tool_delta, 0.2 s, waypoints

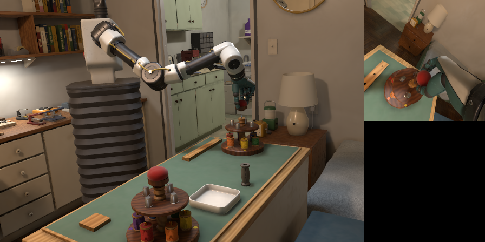R 226 277 1350, 0 100 0, 56 0 83, 41, tips 16 18 124, 25 74 125, 7 75 125, -10 42 56, -22 42 51. Base. Camera 479, -2 24 97, 100 7 0

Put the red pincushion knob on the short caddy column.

R499499500500500500486t503530492i497485497m499485496r500500500l500500500 B500500503
